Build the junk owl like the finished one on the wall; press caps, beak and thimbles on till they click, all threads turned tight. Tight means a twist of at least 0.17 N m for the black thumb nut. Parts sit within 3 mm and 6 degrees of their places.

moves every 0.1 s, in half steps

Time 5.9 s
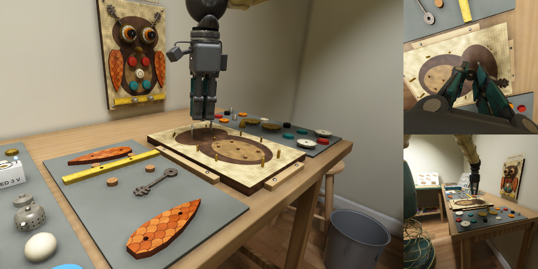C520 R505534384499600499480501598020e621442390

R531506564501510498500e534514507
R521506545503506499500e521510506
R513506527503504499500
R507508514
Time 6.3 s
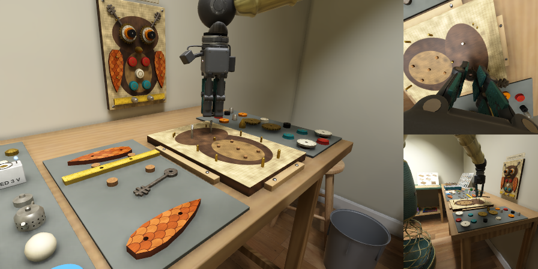C520 R511536395500600500485500599020e627445391

R502506505
R499504502
R500502500
hold
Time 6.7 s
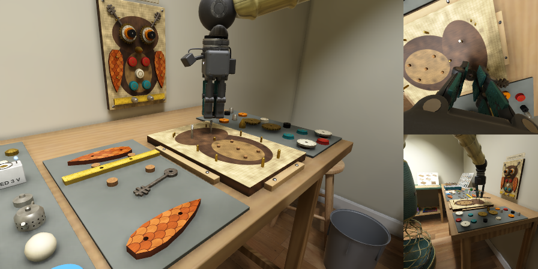C520 R511537396500600500486500599020e627445391

hold
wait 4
R496504499500504500500
R494508500502504501500
R496510500502502501500
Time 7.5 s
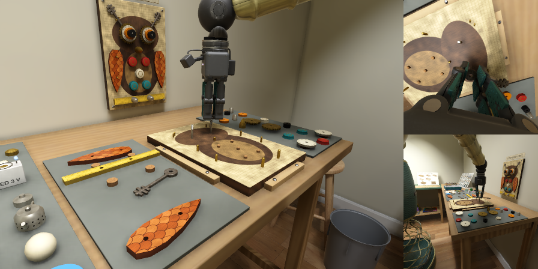C520 R511538395500600500487500599020e626445391

R498510499
R501512498
R500516500
R498516499
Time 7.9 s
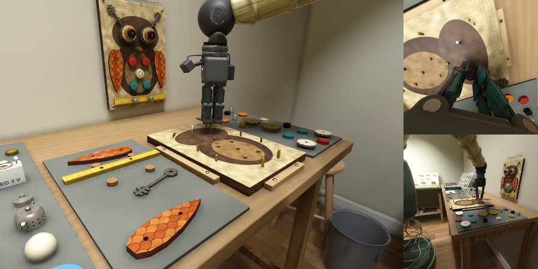C520 R511541396500600500488500599020e625446392

R498512499
R501506498
hold
hold
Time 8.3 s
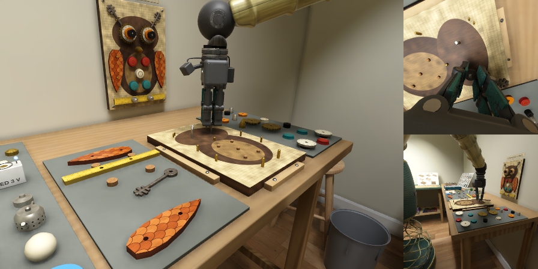C520 R510542396499600501488499599020e625446392

R500504496
hold
R502502501
R500498504
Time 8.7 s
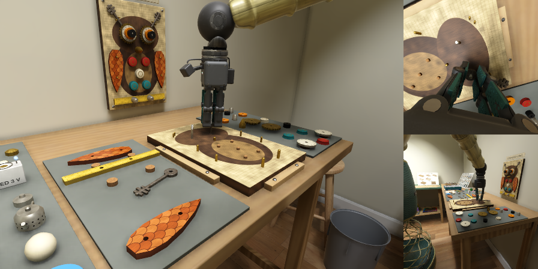C520 R511543396499600500488500599020e625446392

R497498501
R494500498
R496500499
R500500500
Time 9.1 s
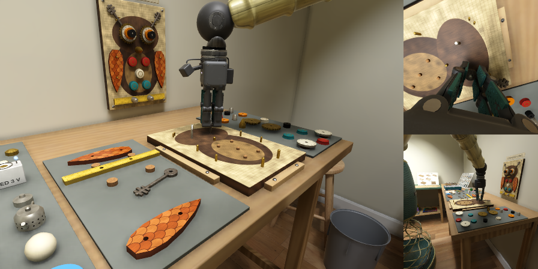C520 R510543395500600500488500599020e624446392

hold
hold
R501500498
hold
hold
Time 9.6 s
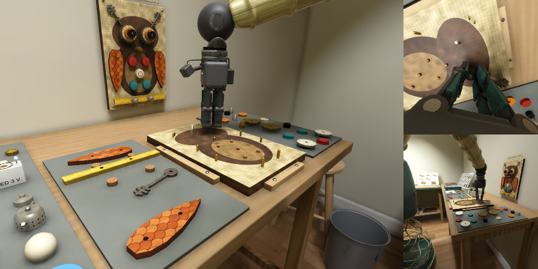C520 R510543395499600500488499599020e624446392

hold
R500510500e500510504
R500520500e499516508
R500522500e493512506
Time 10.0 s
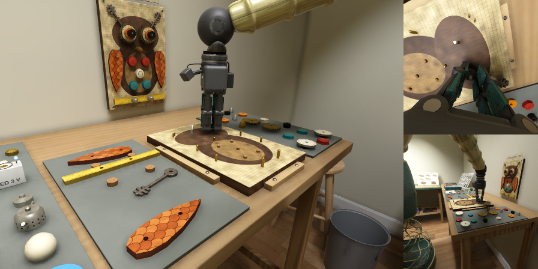C520 R510546396499600500488500599020e624448393

R498518499500500500510
R498510499500500500508
R500502500
hold
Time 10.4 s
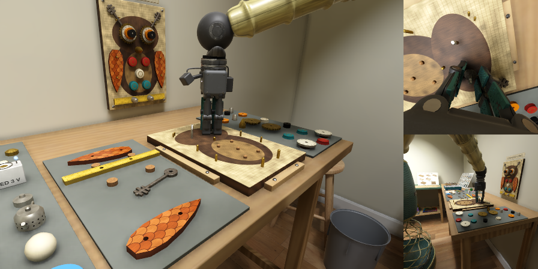C520 R510548396500600500488500599029e624449393

hold
hold
R499480497
R497458497
R485436490500494500500
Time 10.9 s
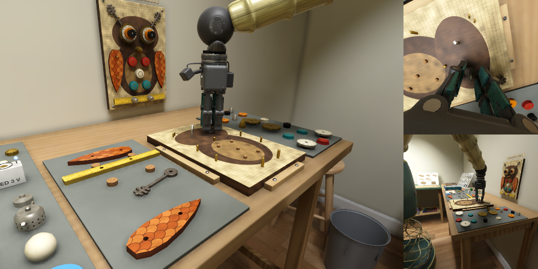C520 R510544396499600500488500599029e624447392

R468430479500488500524e484478487
R439452463500482500500e452484492
R417482450500480500500e419488492
R404500443500478500500e405492490
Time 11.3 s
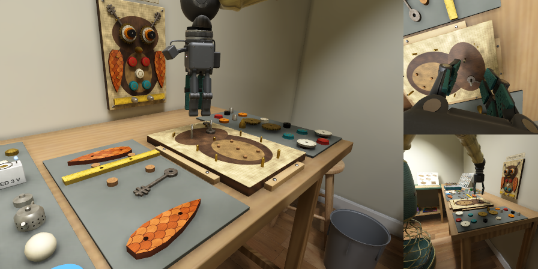C520 R498534388499600500476500597052e614443390

R405502441500476500500e404496488
R409500442500476500500e406498487
R407500442500478500500e407504485
R407500442499478502500e409506481
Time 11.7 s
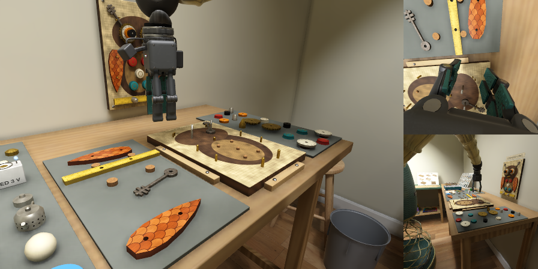C520 R480534377500600500461500592053e593442387

R407500442499478502500e410508477
R410500445499478502500e411510475
R417504450499480502500e419512476
R443516465499484502500e443516486
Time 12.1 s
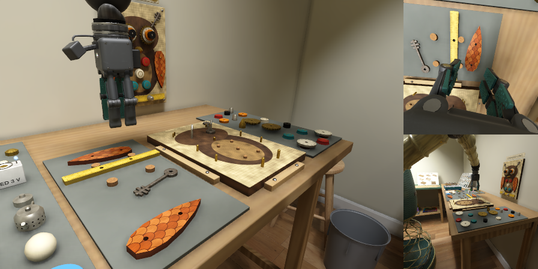C520 R458534364500600499445500583053e573444381

R471530480502488501500e467520496
R490530494501492503500e486516503
R496522499499496502500
R502512501500498500500
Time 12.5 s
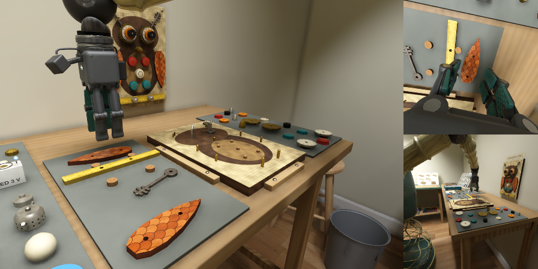C520 R454540361499600500439500579053e568448381

R502508501500498500500
hold
hold
hold
hold
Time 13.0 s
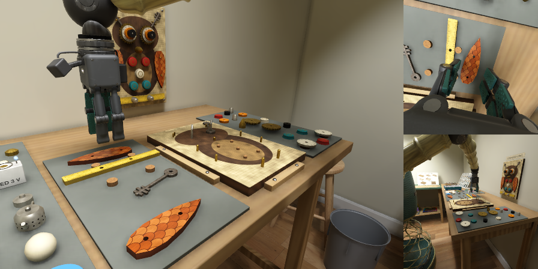C520 R454541361499600500439500579053e568448381

hold
R500514500
R501528498
R501540498
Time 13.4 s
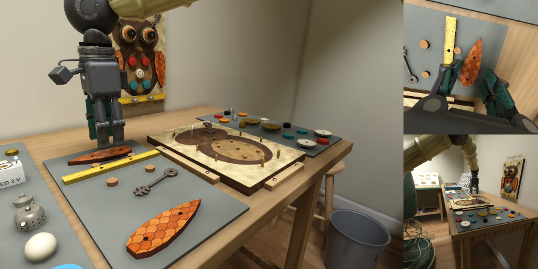C520 R454544361499600500439500579053e567449382

R500542500e491522507
R500534500
R500520500
R501508498
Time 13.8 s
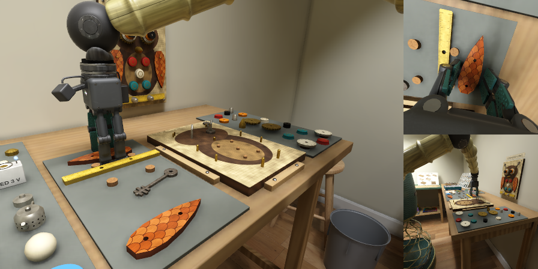C520 R454551361499600500439500579053e566452383

hold
hold
R500500500500500500476
hold
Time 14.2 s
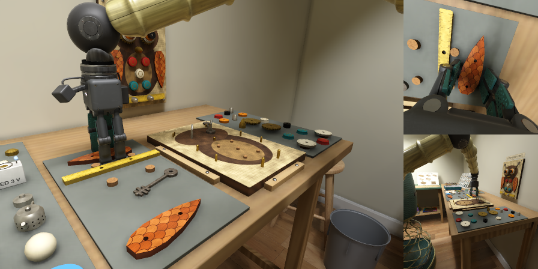C520 R454551361499600500439500579048e566452383

hold
hold
hold
hold
R501482498500498500500
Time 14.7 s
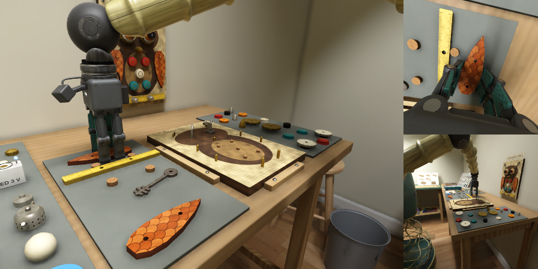C520 R454551361499600500439500579042e566452383

R504464500500492500500
R524454499500472500500e530488510
R545454496500452500500e550494520
R559466498500442500500e561498524
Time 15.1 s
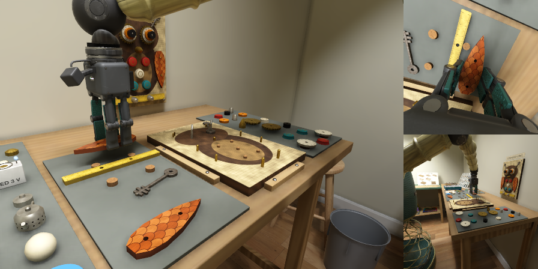C520 R458544361499600500428499569042e573450384

R568478497499440497500e564504528
R572486496499440497500e566508528
R572492496499440497500e569510527
R572496496500438500500e568514525
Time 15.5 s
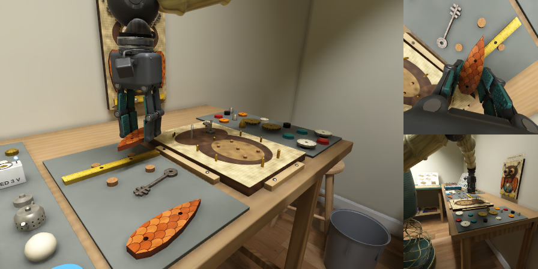C520 R475539360499600500403499524042e588451390

R572500496500440500500e568516525
R573500495501440498500e568516523
R573500495499440497500e567518520
R572502496499440497500e568520518
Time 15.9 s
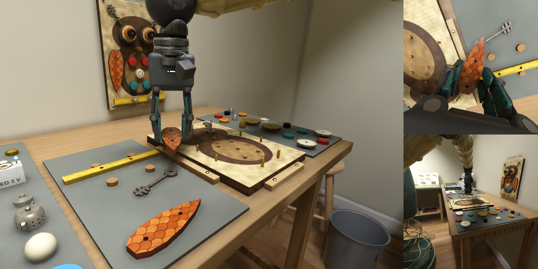C520 R491539359499600500402499478042e603455395

R572504498499442497500e566522518
R560506496500450500500e555522513
R545508496500460500500e541518510
R529508498499474497500e526512506
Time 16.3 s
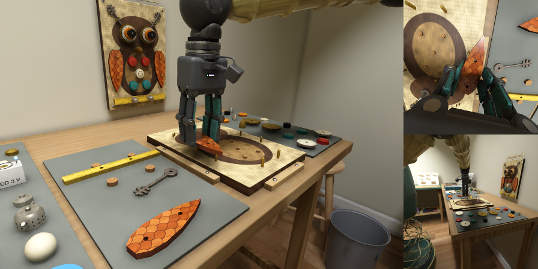C520 R504540358499600500418499443042e616459398

R517508500499484497500e514508503
R509508499501490498500e507510505
R504504500500494500500e504504501
R501502498e502500501
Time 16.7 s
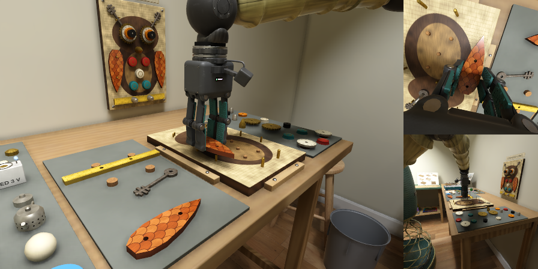C520 R507542359500600499423499436042e618461399

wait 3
R500500500
hold
hold
R499504502
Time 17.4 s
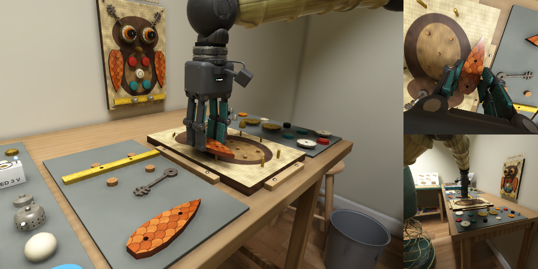C520 R507542358500600499423499436042e618461399

R499510502
R499512502
R498510499502502501500
R499512497
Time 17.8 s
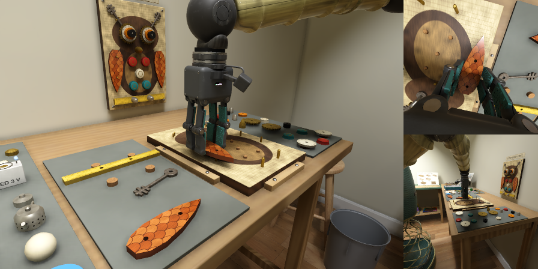C520 R507544359499600500423499436042e617461399

R501516498500500500500
R500516500
R500512500
R498506499
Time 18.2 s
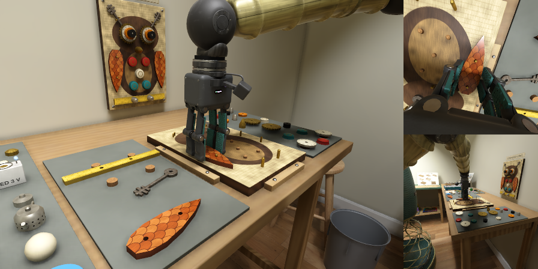C520 R507548359499600500423499436042e617462400

hold
hold
R500502500500500500510
R500502500500500500505
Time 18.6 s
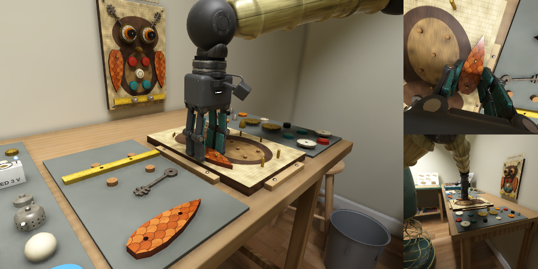C520 R507548359499600499423499436043e617463400

hold
hold
hold
hold
R501484498
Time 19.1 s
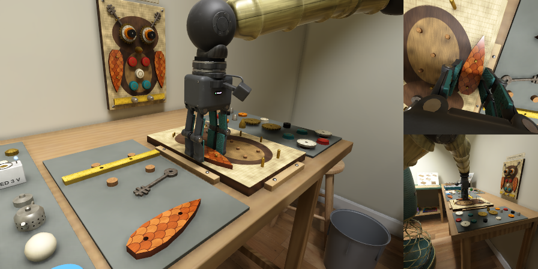C520 R507548359499600499423499436047e617463400

R496468494500498500500e500490496
R478458480500486500500e477486493
R456460463500474500486e451482489
R444474452501468498500e432484488
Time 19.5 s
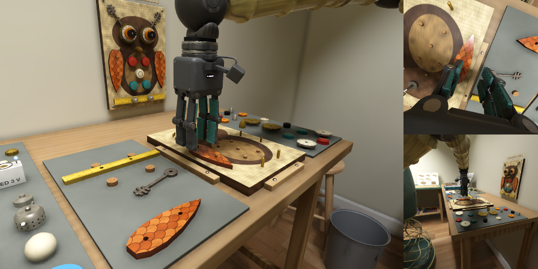C520 R500539353499600500432499427034e612459398

R443490449500470500500e425490488
R453502460500476500500e439496491
R466504472500484500500e457502496
R480506481500490500500
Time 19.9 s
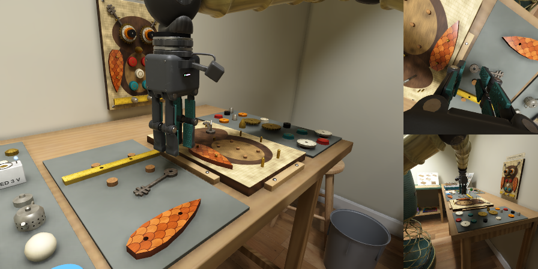C520 R491540345500600500445500417033e599458396

R487508489499492502500
R494508493
R499504497500498500500
R500502500
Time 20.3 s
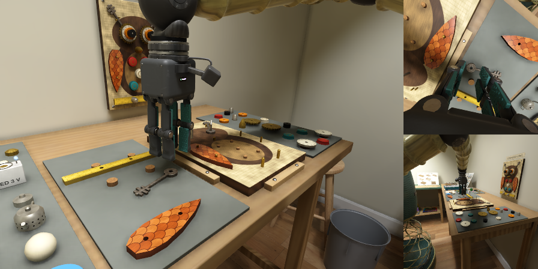C520 R490541344500600500447499415033e596459396

hold
hold
hold
hold
R499514497
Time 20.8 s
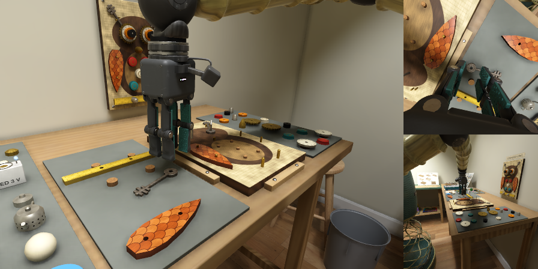C520 R490541344500600500447500415033e596459396

R499530497
R499540497
R501542498e493522508
R501532498
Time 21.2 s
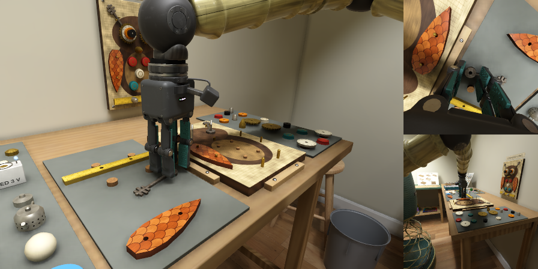C520 R490550344500600499447500415033e594462397

R500520500
R500508500
hold
R500500500
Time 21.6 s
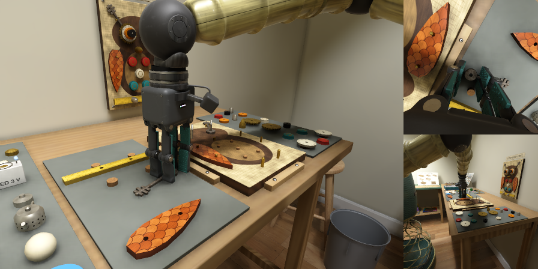C520 R490552344500600500447500415033e594463397

R498500499499500502466
hold
hold
hold
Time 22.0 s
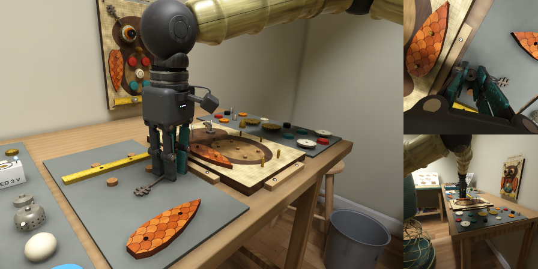C520 R490552344499600499447499415020e594463398

hold
hold
R500480500500502500500
R501460503500508500500
R504440517500530500500e523472492
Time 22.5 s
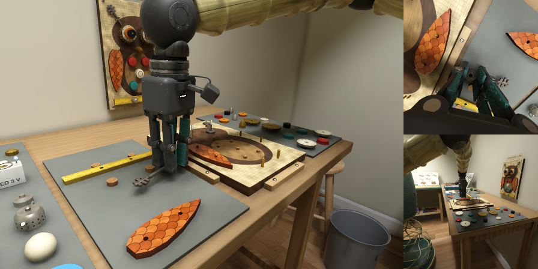C520 R490548344499600499445499416020e595461397

R508430535500552500500e535468492
R512442556500562500500e543472494
R514458572500562500500e546480497
R517478582501562498500e545490501
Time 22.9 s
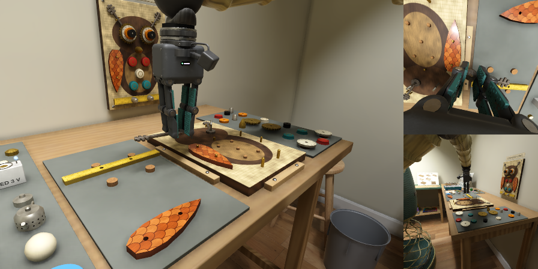C520 R493535358499600499412499452020e604455396

R517490586501564498500e542494502
R518496585500562500500e538498502
R517500582500560500500e535500503
R515506571502552501500e525502501
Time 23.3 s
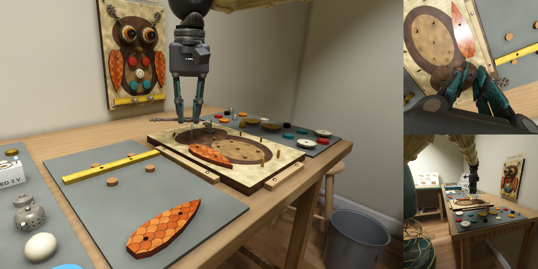C520 R497535377499600499400499497020e613455396

R511508554503540499500e516504502
R506508535503526499500e508502501
R503508520502516501500
R501506509500510500500
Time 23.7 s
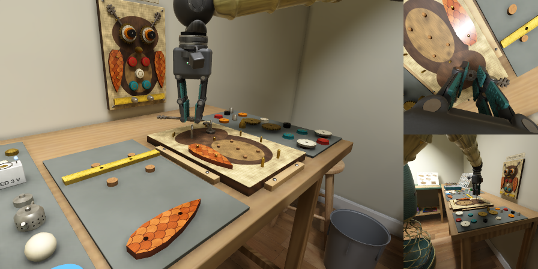C520 R498536383499600500401500514020e616456397

R500504504500506500500
hold
hold
hold
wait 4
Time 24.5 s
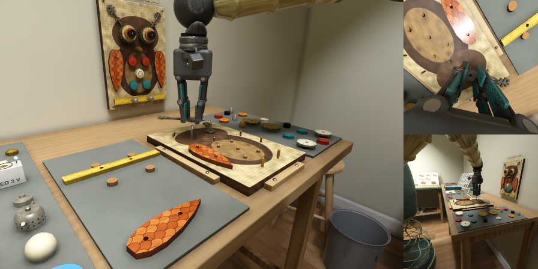C520 R498537384500600500401500517020e616456397

R499504497499506502500
R499510497499510502500
R501512498
R500512500
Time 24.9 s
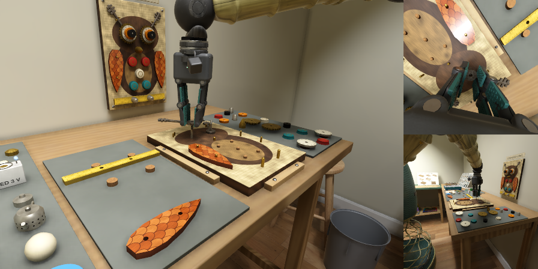C520 R498539384499600499402499521020e616456397

R498514499
R498516499
R500516500
R500514500
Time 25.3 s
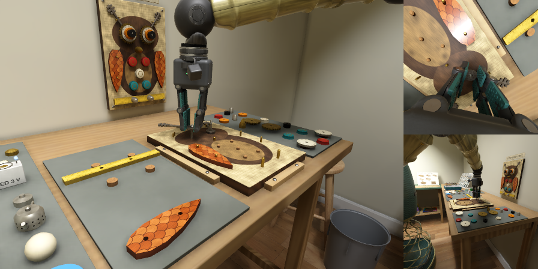C520 R498542384499600499402499521020e615457397

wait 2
R498504499
R497504501
R499504497
R500504496
R501504498
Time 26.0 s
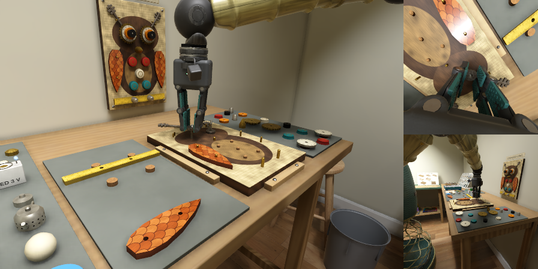C520 R498542384499600500402499521020e615457397

R502504501
R502506501
R500508500
hold
hold
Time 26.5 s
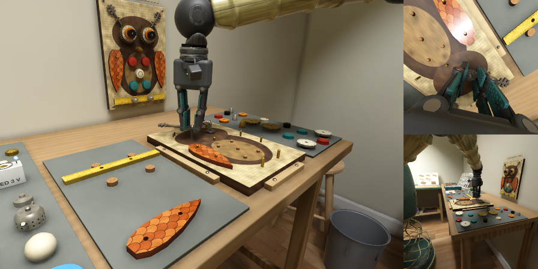C520 R498542384499600499402499521020e615457397

R501506498
R503504499
R500504500
R497502501
R496500499
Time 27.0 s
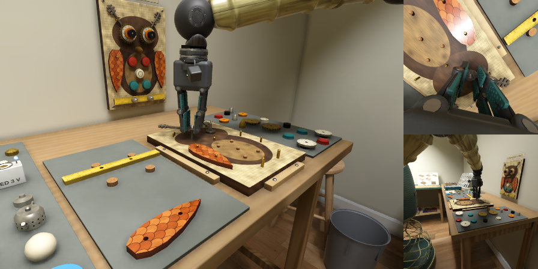C520 R498543384499600499402499521020e615457397

R498500495
R499500497
R500500500e502510505
Re502510505
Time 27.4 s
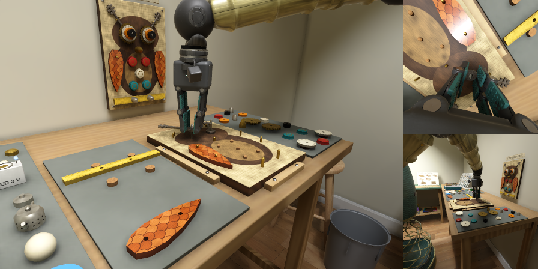C520 R498543384499600499402499521020e615458398

R500502500
hold
hold
R500510500
